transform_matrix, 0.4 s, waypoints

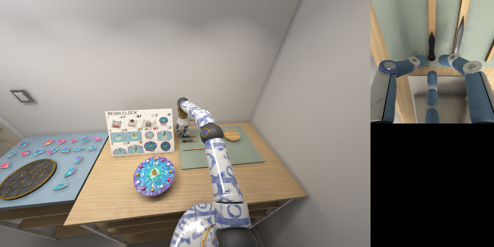R 692 88 62, 0 0 -100, -87 49 0, 25, tips 0 -21 146, 18 10 147, -18 10 147. Base. Camera 25 143 704, 77 -8 -64, -10 -99 0
matrix: -0.488 -0.873 -0.001 0.692 -0.873 0.488 0.000 0.088 0.001 0.001 -1.000 0.062; gripper: 0.025; thumb: 0.000 -0.021 0.146; index: 0.018 0.010 0.147; middle: -0.018 0.010 0.147
base: 0.000 0.000 0.000

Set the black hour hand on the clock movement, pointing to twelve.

matrix: -0.489 -0.872 0.000 0.694 -0.872 0.489 0.000 0.089 0.000 0.000 -1.000 0.032; gripper: 0.026; index: 0.017 0.010 0.147
